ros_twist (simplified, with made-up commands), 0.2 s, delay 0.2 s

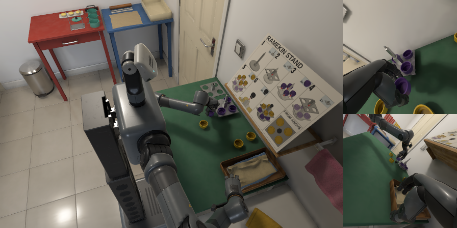R 377 -293 96, 21 18 -96, 39 89 25, 58, tips 17 10 124, 27 84 125, 6 84 124, -16 84 121. L 501 193 84, 1 1 -100, -87 -50 -1, 46, tips 17 -16 124, 26 -78 124, 6 -78 125, -15 -72 121. Base. Camera 5 -607 1148, 18 62 -77, 95 -30 -1

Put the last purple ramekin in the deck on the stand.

right_twist: {linear: {x: 0.000, y: 0.000, z: 0.000}, angular: {x: 0.00, y: 0.00, z: 0.00}}
right_gripper: {position: 0.058}
right_thumb: {thumb_x: 0.000, thumb_y: 0.000, thumb_z: 0.000}
right_index: {index_x: 0.000, index_y: 0.000, index_z: 0.000}
right_middle: {middle_x: 0.000, middle_y: 0.000, middle_z: 0.000}
right_ring: {ring_x: 0.000, ring_y: 0.000, ring_z: 0.000}
left_twist: {linear: {x: 0.053, y: 0.121, z: 0.000}, angular: {x: 0.04, y: 0.01, z: 0.32}}
left_gripper: {position: 0.031}
left_thumb: {thumb_x: -0.003, thumb_y: -0.021, thumb_z: -0.002}
left_index: {index_x: 0.000, index_y: 0.006, index_z: -0.002}
left_middle: {middle_x: 0.000, middle_y: 0.000, middle_z: 0.000}
left_ring: {ring_x: 0.000, ring_y: 0.000, ring_z: 0.000}
cmd_vel: {linear: {x: 0.000, y: 0.000}, angular: {z: 0.00}}
